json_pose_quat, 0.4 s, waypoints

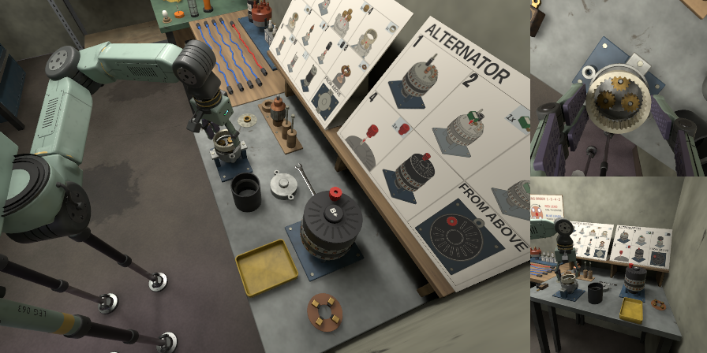R 622 145 119, 11 9 -99, 61 -80 0, 69. Base. Camera 562 -398 679, 17 54 -82, 93 -35 -4
{"arm": {"position": [0.622, 0.145, 0.119], "rotation": [0.023, -0.945, -0.319, -0.068], "gripper": 0.069}, "base": [0.000, 0.000, 0.000]}

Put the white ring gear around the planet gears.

{"arm": {"position": [0.624, 0.145, 0.117], "rotation": [0.024, -0.946, -0.315, -0.069], "gripper": 0.063}}
